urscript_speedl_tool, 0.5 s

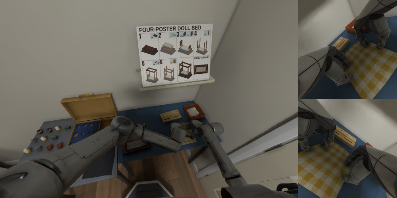R 341 768 400, -6 100 -2, -29 0 96, 32, tips 15 26 134, 25 75 135, 7 74 135, -11 44 72. L 215 768 377, 5 100 -1, -12 -1 -99, 31, tips 15 -27 134, 25 -75 135, 7 -74 135, -11 -43 71. Base. Head -4 45. Camera 784, 0 71 71, 100 0 0

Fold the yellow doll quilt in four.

speedl(in_tool([-0.001, 0.001, 0.001, 0.00, 0.00, 0.00]), a=5) # right
rq_move(252) # right
set_thumb([0.005, 0.049, -0.013]) # right
set_index([-0.002, -0.024, -0.006]) # right
set_middle([0.000, -0.021, -0.006]) # right
set_ring([0.000, 0.000, -0.006]) # right
speedl(in_tool([0.001, 0.006, 0.000, 0.00, 0.00, 0.00]), a=5) # left
rq_move(243) # left
set_thumb([0.004, -0.043, -0.011]) # left
set_index([-0.002, 0.020, -0.004]) # left
set_middle([0.000, 0.017, -0.005]) # left
set_ring([0.000, 0.000, -0.006]) # left
set_base([0.000, 0.000, 0.000])
set_head([0.00, 0.00])
